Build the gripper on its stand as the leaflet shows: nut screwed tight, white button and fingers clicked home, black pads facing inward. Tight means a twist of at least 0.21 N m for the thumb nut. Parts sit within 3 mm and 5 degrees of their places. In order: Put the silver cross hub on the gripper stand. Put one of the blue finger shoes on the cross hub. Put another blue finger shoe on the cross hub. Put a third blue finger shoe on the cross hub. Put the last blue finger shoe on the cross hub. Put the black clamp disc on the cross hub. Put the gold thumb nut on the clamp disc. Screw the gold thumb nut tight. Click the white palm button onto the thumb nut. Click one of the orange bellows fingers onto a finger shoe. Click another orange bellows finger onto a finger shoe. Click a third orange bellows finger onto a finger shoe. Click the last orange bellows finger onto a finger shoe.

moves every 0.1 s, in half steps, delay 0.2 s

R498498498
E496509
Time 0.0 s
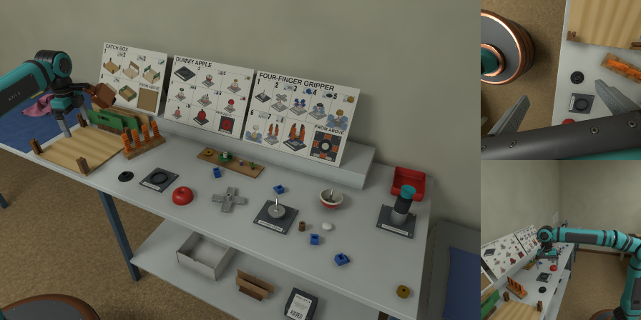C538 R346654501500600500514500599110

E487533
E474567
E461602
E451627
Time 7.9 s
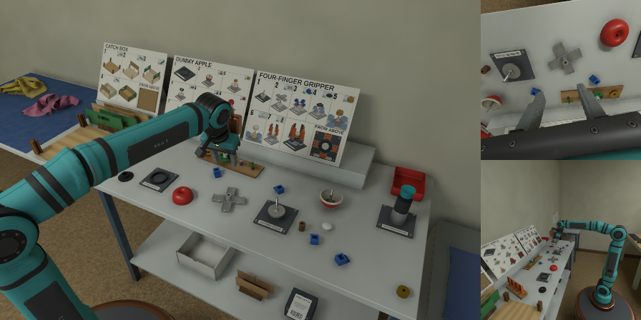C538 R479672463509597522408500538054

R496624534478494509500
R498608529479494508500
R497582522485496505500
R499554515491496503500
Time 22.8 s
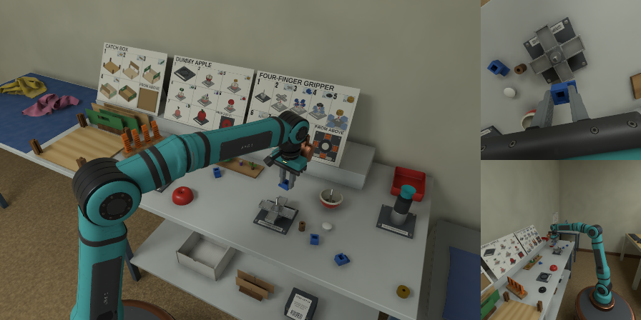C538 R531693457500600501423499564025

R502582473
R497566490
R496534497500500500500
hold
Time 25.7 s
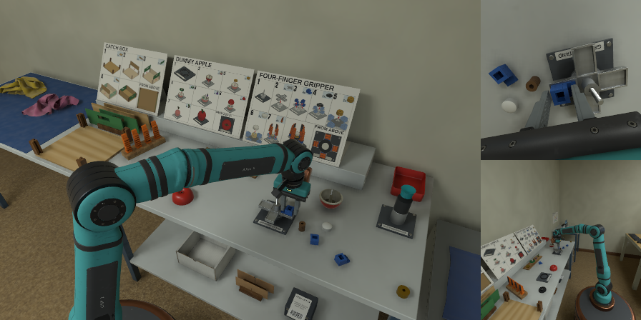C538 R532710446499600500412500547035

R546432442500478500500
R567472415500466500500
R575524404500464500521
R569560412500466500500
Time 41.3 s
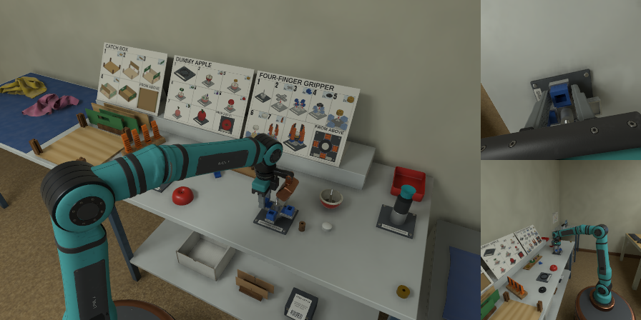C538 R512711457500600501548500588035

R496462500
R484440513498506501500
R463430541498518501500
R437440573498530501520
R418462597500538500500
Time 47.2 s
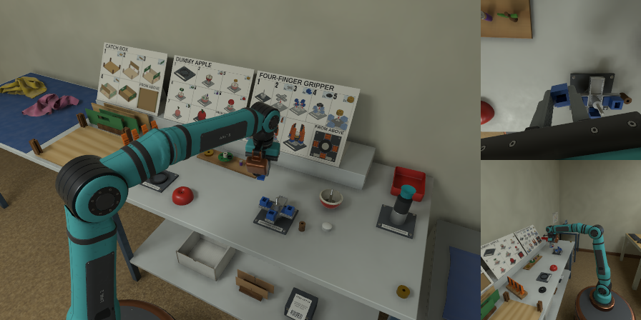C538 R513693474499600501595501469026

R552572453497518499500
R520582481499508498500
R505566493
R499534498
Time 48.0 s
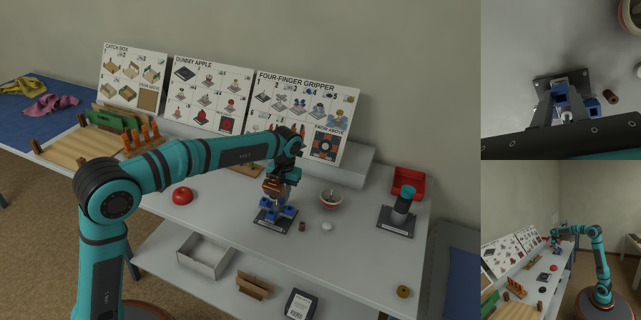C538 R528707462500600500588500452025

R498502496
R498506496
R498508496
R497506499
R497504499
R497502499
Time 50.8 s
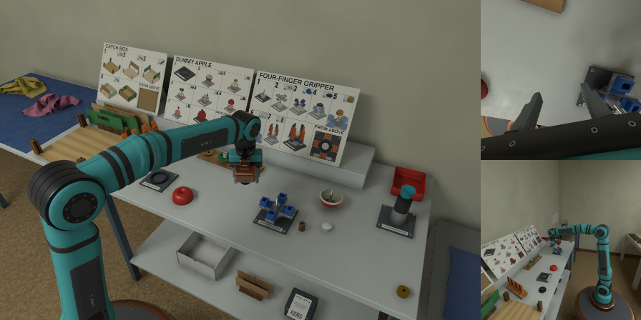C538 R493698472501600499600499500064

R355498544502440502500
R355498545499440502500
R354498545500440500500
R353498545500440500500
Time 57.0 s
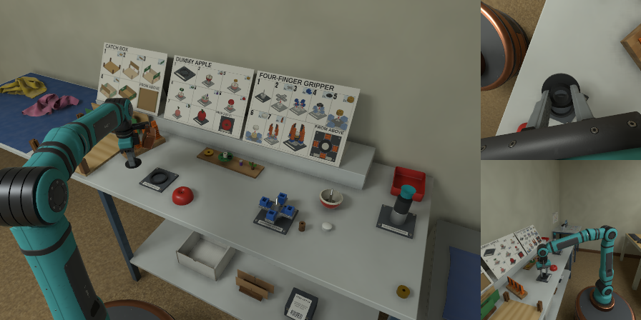C538 R387698505499600500479500598033

R644488439500496498500
R645490440
R645490441
R643490441499498498500
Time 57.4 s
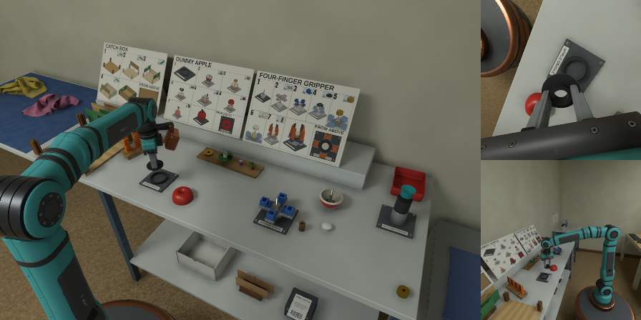C538 R412695495499600500478500598033

R644490439
R644490440499498498500
R644490440
R644490440499498498500
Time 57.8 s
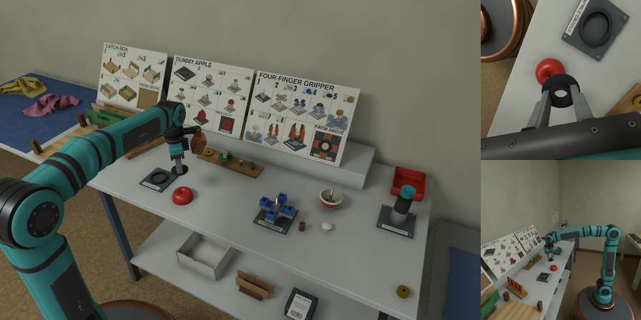C538 R437693485499600500477500597033

R644490441499496498500
R644488441
R643488441
R644490440501498498500
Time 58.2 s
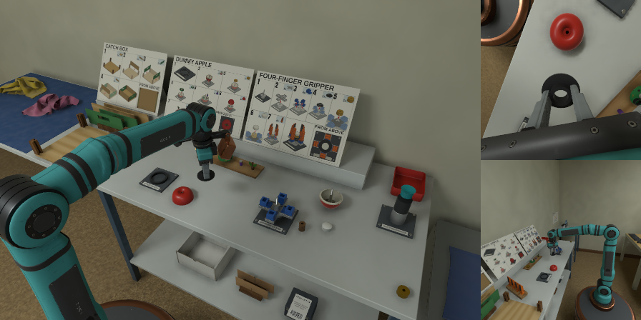C538 R463692474499600500475500597033

R644490441
R644490439501496498500
R644490442
R643494440
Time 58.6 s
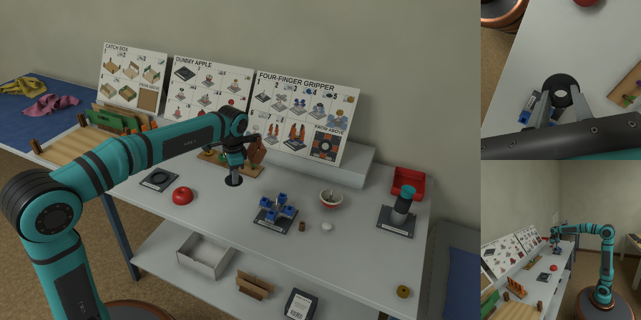C538 R488690464499600500474499597033

R637504443499498498500
R604538457
R566572473
R529582487
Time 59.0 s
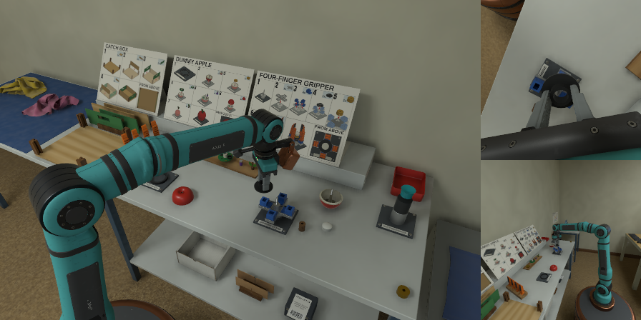C538 R513689454499600501473499596033

R510566495
R501536498
hold
hold
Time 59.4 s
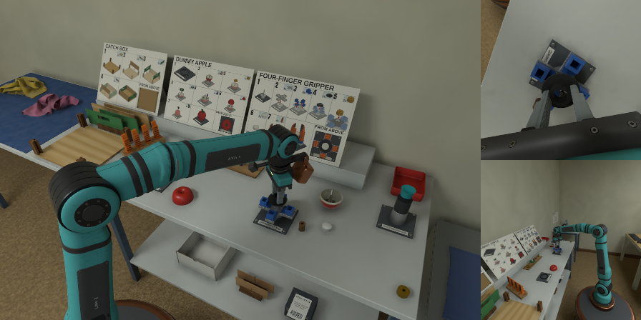C538 R522701451500600500472500596033

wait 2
R496502499
R496506499
R496508499
R498508499
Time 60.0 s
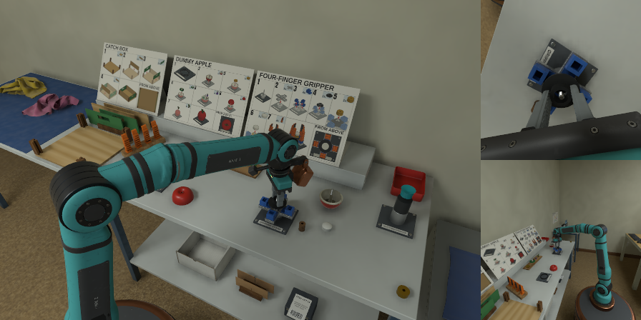C538 R522703451500600500472500596033

R498508499
R498508499
R498506499
R498504499
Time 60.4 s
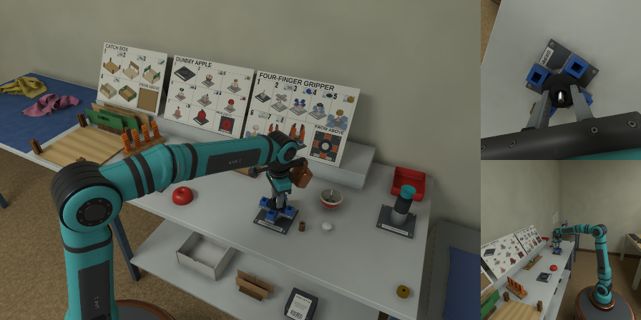C538 R522705451500600500472500596033

R498504499
R499506498
R499506498
R499506498
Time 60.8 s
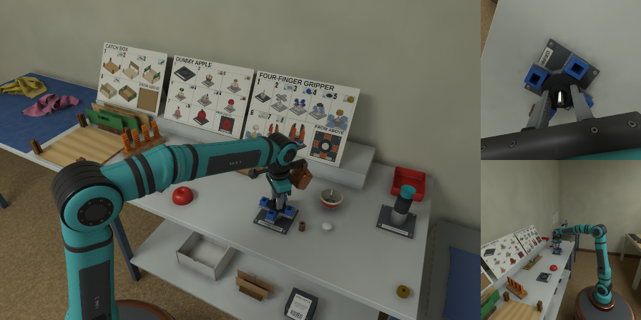C538 R522707451500600500472500596033

R498506499
R496504499
R496502499
R497500497
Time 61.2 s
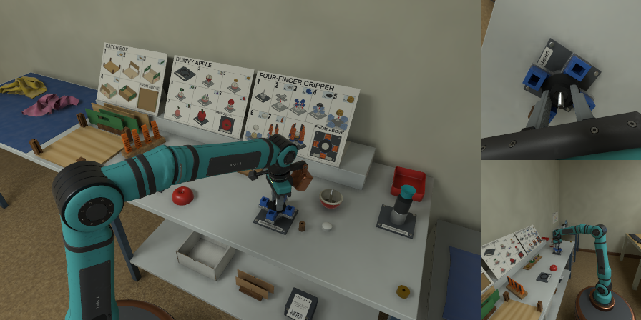C538 R522709451500600500472500596033

hold
hold
R498500499500500500510
R498500499500500500507
hold
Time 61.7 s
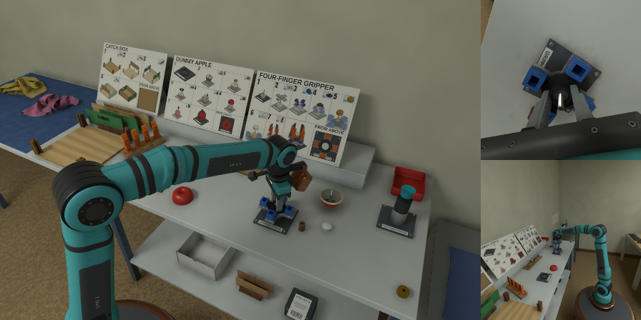C538 R522709451500600500472500596033

hold
R499484498
R499458498
R508428488
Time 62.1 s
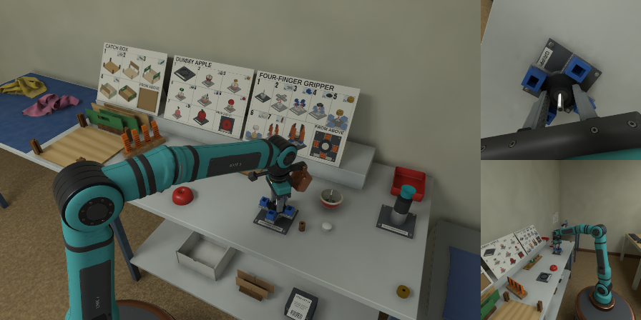C538 R522709451500600500472500596040

R527406472
R555418447500498500522
R583452424
R603486405500496500500
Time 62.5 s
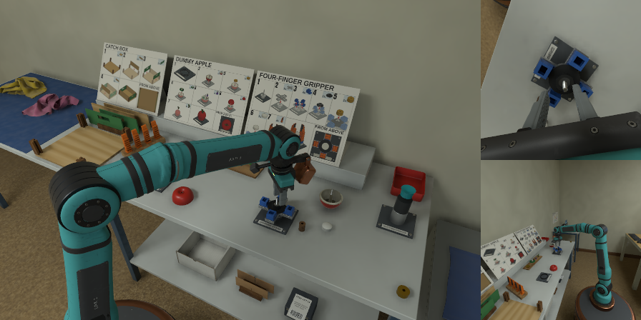C538 R525697448500600500472500596041

R610504397500496500500
R612506394
R611506394498496499500
R612506393
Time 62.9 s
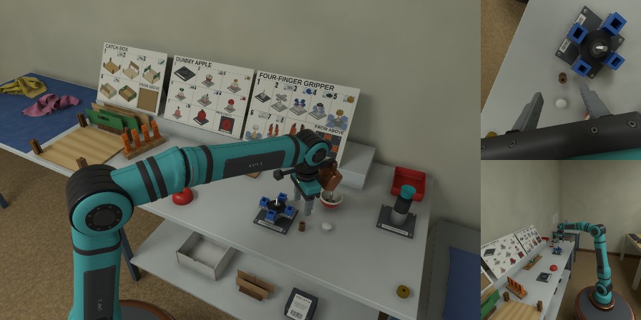C538 R543694433500600500470499595062

R612506393498496499500
R613506394501496498500
R613506395501496498500
R614506395499496497500
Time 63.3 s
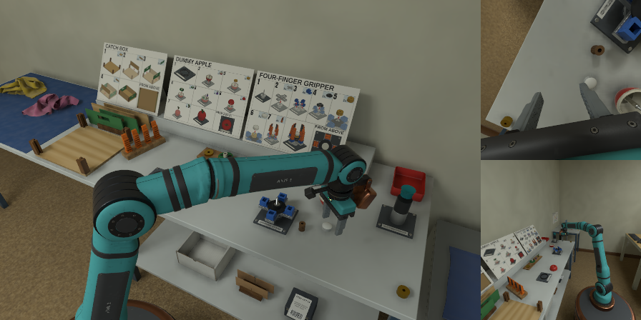C538 R563696414499600500468500595062

R613506395498496499500
R612510395498496499500
R610518397500496500500
R600536407
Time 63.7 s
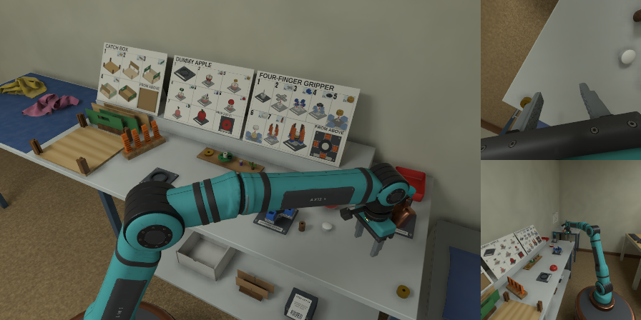C538 R583697396500600500466500594062

R583560422
R558570443499498497500
R536560462
R519538479
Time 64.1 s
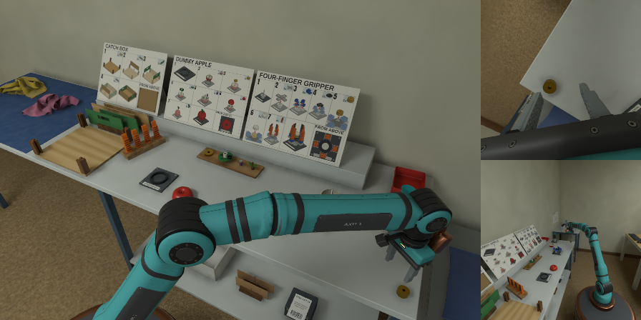C538 R600705380499600501464499593062

R508516490
R501504496
hold
hold
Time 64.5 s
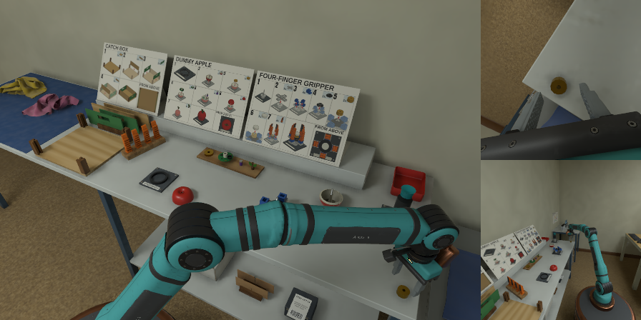C538 R604712377500600500464500593062

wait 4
R500508496500498500490
R503520493
R505538493
R502544494
R499542497
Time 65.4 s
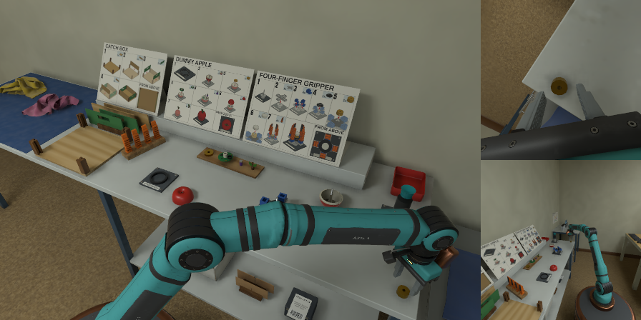C538 R604714376500600500463500593052

R498530499
R498516499
hold
hold
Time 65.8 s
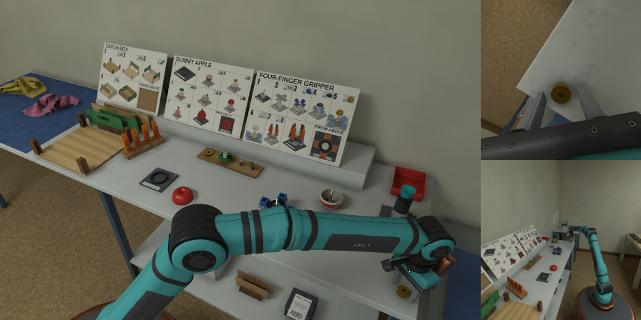C538 R605721376500600500463500593052

hold
R498496499500500500460
R498496499500500500460
R498496499500500500461
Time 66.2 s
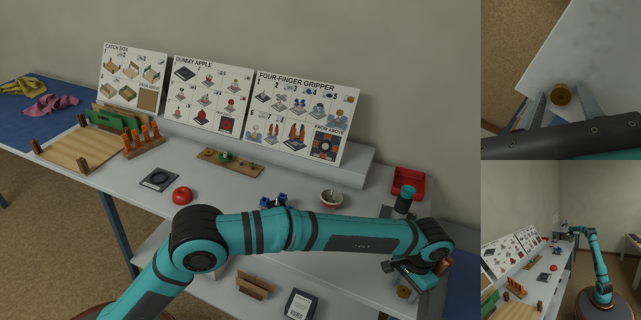C538 R605722376500600500463500593052

hold
R498494499
R498488499
R498480499
R496472499
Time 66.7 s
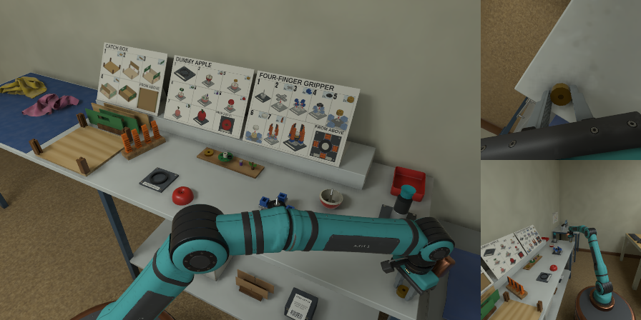C538 R605722376500600500463500593032

R497472497
R499476497
R499484497
hold
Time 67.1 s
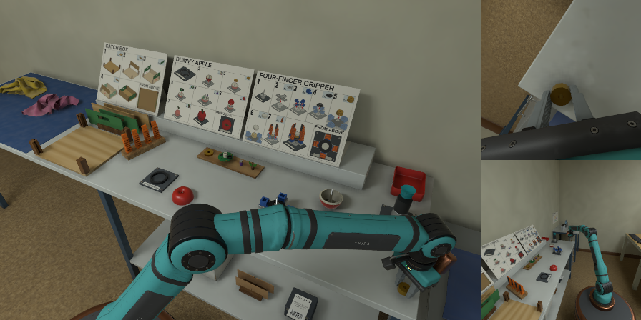C538 R605718376500600500463500593032

hold
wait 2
R488476508500494500500
R475452518500488500500
R457416536500478500500
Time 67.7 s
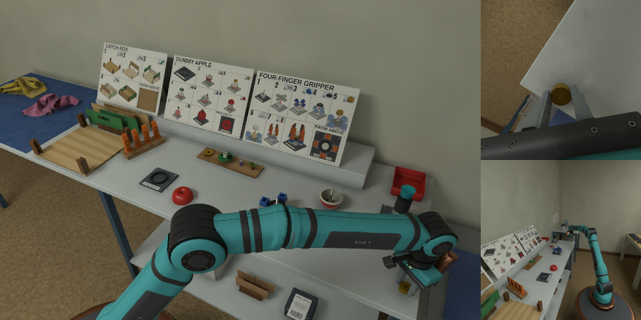C538 R605717376500600500463500593032

R442396549500472500500
R424400566500460500500
R410422579502452501500
R398450590502446501500
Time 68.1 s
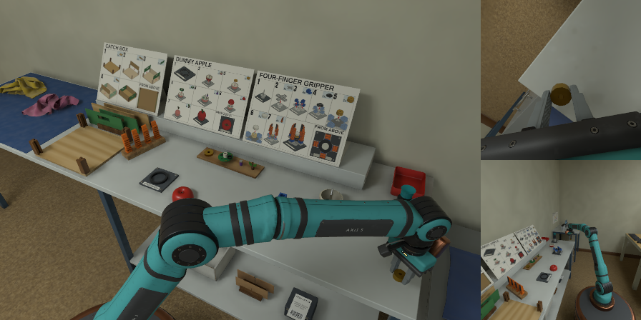C538 R599706381500600499453501588032

R390470595502442501500
R386480597502442501500
R385482599501440501500
R386482598501440502500
